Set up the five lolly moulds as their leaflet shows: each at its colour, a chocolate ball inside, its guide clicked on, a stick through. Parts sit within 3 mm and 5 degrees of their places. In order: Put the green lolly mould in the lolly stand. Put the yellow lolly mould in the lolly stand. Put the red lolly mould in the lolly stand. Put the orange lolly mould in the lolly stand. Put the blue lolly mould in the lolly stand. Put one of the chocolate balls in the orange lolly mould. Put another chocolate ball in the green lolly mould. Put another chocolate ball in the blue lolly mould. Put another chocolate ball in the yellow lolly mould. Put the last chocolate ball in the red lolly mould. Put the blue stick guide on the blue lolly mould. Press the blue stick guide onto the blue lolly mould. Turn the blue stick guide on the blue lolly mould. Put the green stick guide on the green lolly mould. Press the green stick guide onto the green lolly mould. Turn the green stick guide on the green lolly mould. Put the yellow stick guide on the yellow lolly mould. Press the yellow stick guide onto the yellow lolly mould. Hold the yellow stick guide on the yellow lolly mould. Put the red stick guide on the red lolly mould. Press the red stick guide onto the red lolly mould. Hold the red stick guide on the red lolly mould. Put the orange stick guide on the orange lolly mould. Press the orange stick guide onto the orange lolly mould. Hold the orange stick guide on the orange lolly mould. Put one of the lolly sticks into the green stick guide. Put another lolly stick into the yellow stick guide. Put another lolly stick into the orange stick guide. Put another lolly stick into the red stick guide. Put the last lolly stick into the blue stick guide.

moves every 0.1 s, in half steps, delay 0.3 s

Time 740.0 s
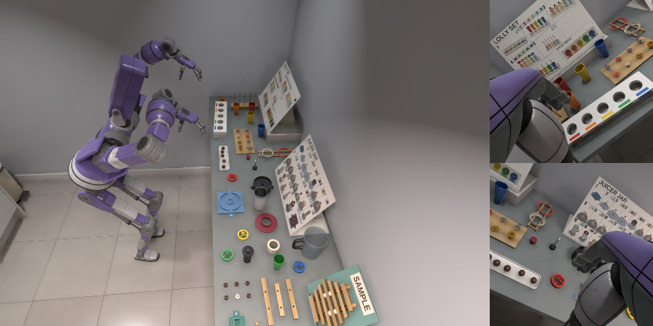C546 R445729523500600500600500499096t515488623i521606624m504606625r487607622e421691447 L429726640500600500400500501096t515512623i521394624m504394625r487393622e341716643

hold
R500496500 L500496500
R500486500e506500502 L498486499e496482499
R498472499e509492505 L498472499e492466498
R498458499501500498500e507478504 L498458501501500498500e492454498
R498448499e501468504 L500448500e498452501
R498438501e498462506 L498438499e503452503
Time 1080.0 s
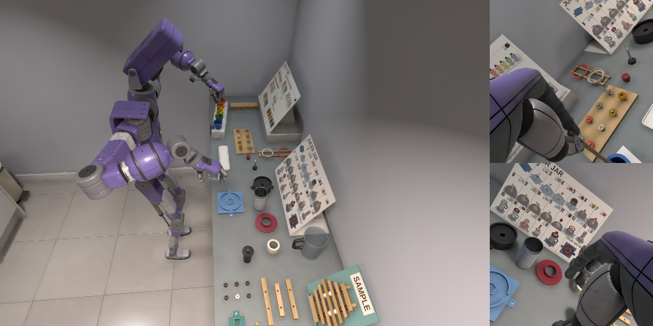C546 R478719436500600500599500510056t515511624i524582625m506582626r490540566e387684401 L472741602508600497406508534000t515464625i516446626m507457572r490459564e382688651

hold
hold
L500502500
L502506500
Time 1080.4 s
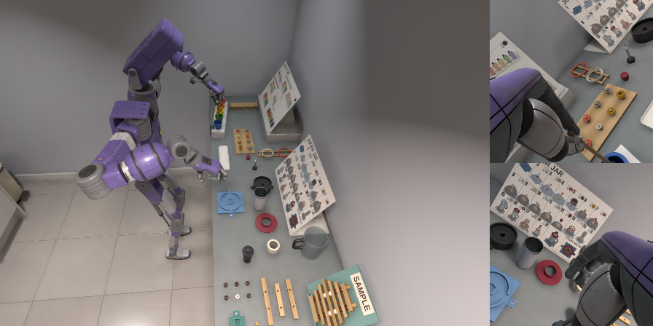C546 R478719436500600500599500510056t515511624i524582625m506582626r490540566e387684401 L472743602508600496406509534000t515464625i516446626m507457572r490459564e382688651

L502508500
L500506500
hold
hold
hold
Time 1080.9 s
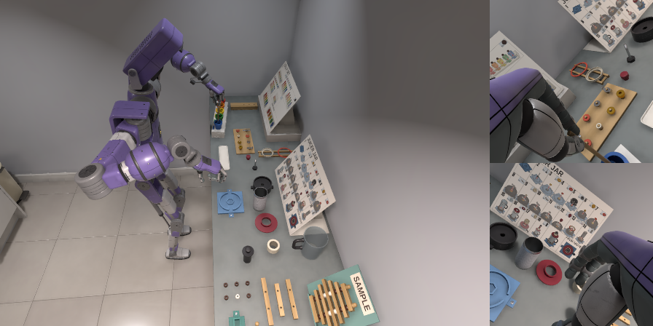C546 R478719436500600500599500510056t515511624i524582625m506582626r490540566e387684401 L472744602508600496406509534000t515464625i516446626m507457572r490459564e382688651

L500518500
L500536500
L500554500
L500560500
L500562500
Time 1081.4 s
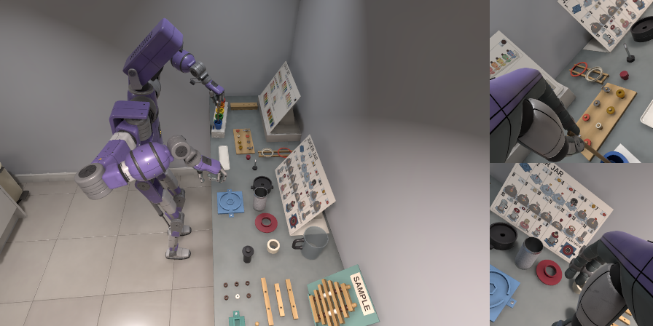C546 R478719436500600500599500510056t515511624i524582625m506582626r490540566e387684401 L472746602508600496406509534000t515464625i516446626m507457572r490459564e383688651

L500556500
L500540500
L500526500
hold
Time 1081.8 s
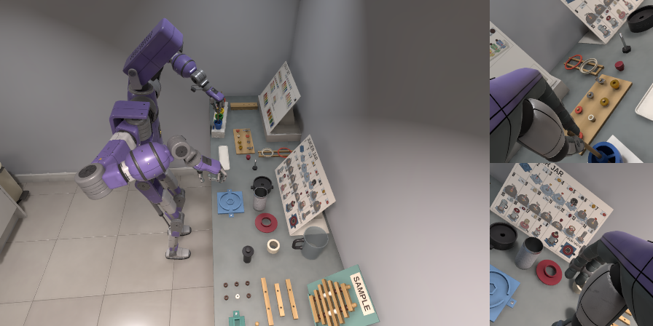C546 R478719436500600500599500510056t515511624i524582625m506582626r490540566e387684401 L472757602508600496406509534000t515464625i516446626m507457572r490459564e385690652

hold
hold
Lt501499500i500501500
Lt500499500i500501500
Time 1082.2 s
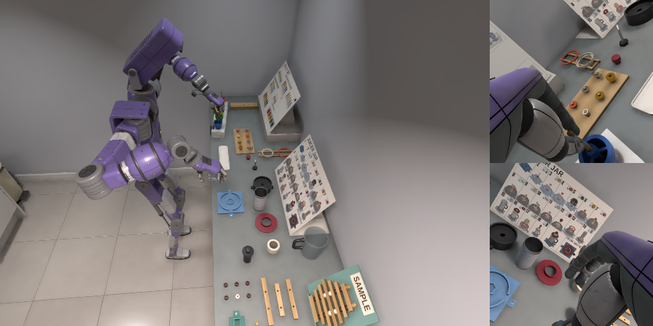C546 R478719436500600500599500510056t515511624i524582625m506582626r490540566e387684401 L472763602508600496406509534000t515464625i516446626m507457572r490459564e387691652

Lt500501500i500499500
Lt500502500i500498500
Lt500503500i499495501
Lt500503500i499491501
Lt500506499i498489499m500500501r500500501
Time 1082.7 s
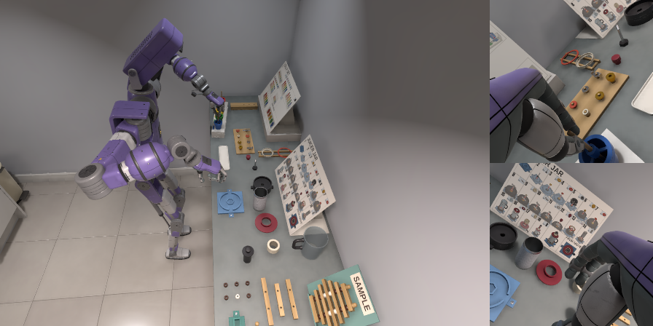C546 R478719436500600500599500510056t515511624i524582625m506582626r490540566e387684401 L472763602508600496406509534000t515465625i516446626m507457572r490459564e387691652

Lt500503500i499493499m500500502r500500502
Lt501500500
hold
Lt500499500
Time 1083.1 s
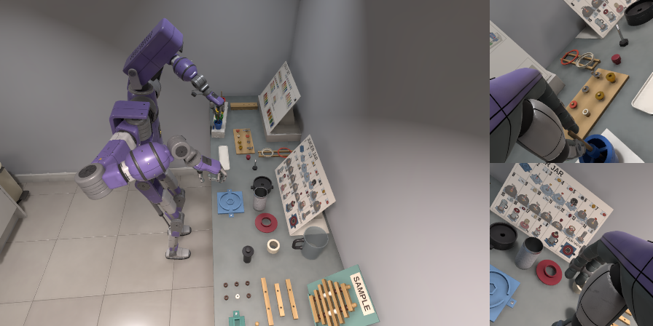C546 R478719436500600500599500510056t515511624i524582625m506582626r490540566e387684401 L472763602508600496406509534005t515469625i515441627m507457572r490459564e387691652

hold
L500484500
L500458500
L500434500
L500426500
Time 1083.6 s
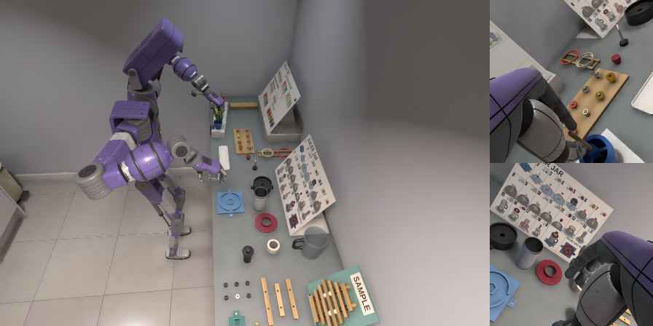C546 R478719436500600500599500510056t515511624i524582625m506582626r490540566e387684401 L472763602508600496406509534007t515469625i515437626m507457574r490459566e387691652

L500442500
L500470500
hold
L500500500
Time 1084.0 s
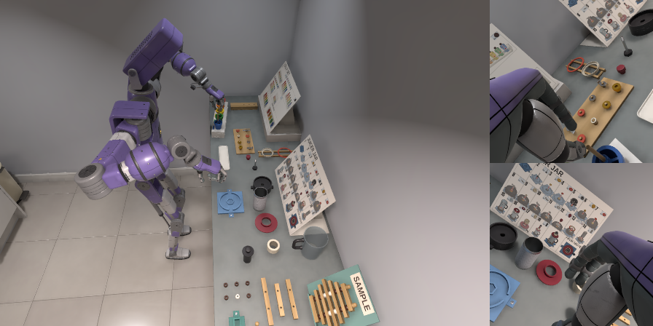C546 R478719436500600500599500510056t515511624i524582625m506582626r490540566e387684401 L472750602508600496406509534007t515469625i515437626m507457574r490459566e384689651

hold
L497492508500498500500
L490478521502494502500
L480460536502488504500
L472446549502484504500e447492490
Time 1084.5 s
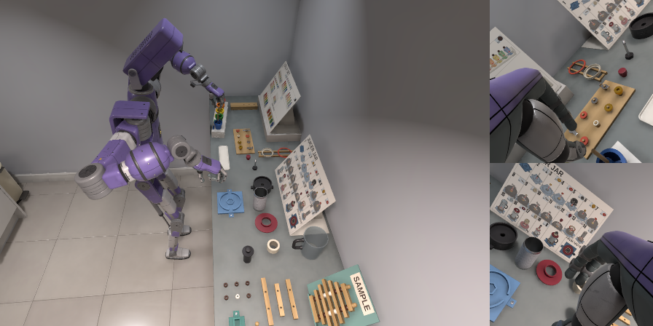C546 R478719436500600500599500510056t515511624i524582625m506582626r490540566e387684401 L472748602508600496406509534007t515469625i515437626m507457574r490459566e383688651

L467438559502484504500
L464430564501482506500
L462432566501482508500
L464428566501482506500
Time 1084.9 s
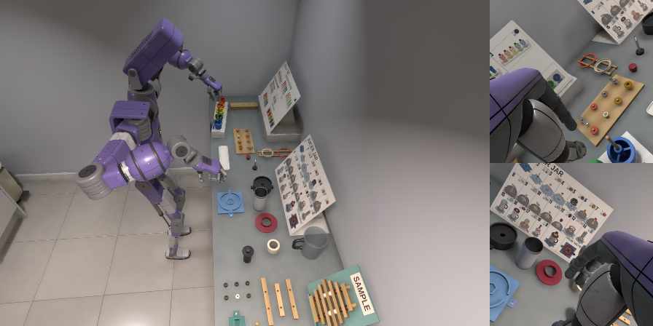C546 R478719436500600501599500510056t515511624i524582625m506582626r490540566e387684401 L468739610506600498404507525007t515469625i515437626m507457574r490459566e376687650

L467436559501484506500
L472446549501486506500
L482464534502490504500e488508497
L492482517e498504498
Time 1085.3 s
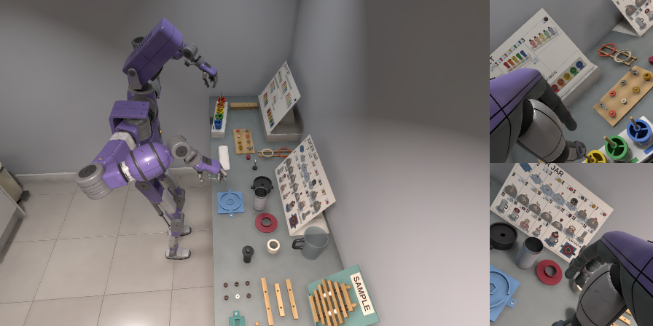C546 R478719436500600501599500510056t515511624i524582625m506582626r490540566e387684401 L460725624502600499401503513007t515469625i515437626m507457574r490459566e364685647

Le500502500
hold
hold
hold
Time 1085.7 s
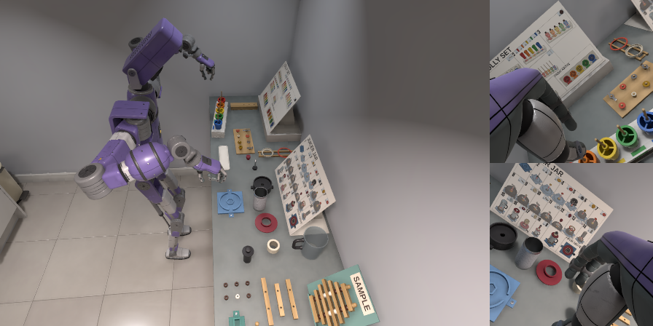C546 R478719436500600500599500510056t515511624i524582625m506582626r490540566e387684401 L457719630500600500400500507007t515469625i515437626m507457574r490459566e361686646

hold
hold
hold
hold
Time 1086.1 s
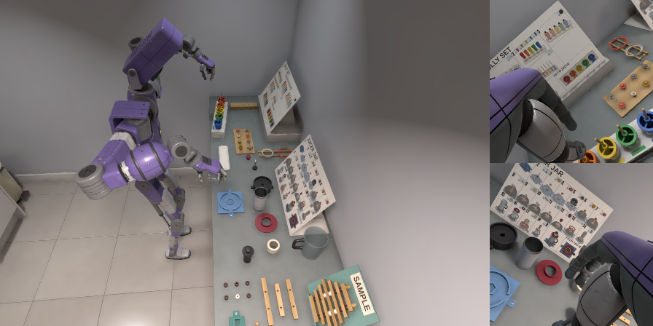C546 R478719436500600500599500510056t515511624i524582625m506582626r490540566e387684401 L457719630500600500400500507007t515469625i515437626m507457574r490459566e361686646

hold
hold
hold
hold
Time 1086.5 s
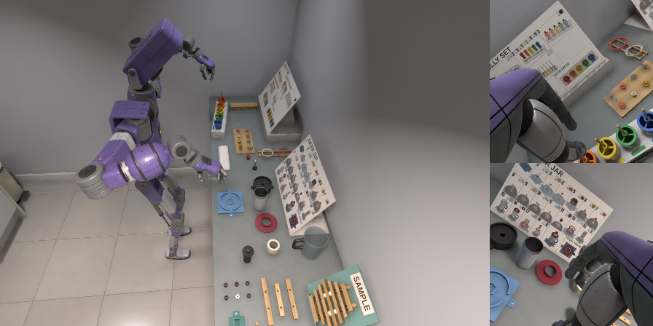C546 R478719436500600500599500510056t515511624i524582625m506582626r490540566e387684401 L457719630500600500400500507007t515469625i515437626m507457574r490459566e361686646

done
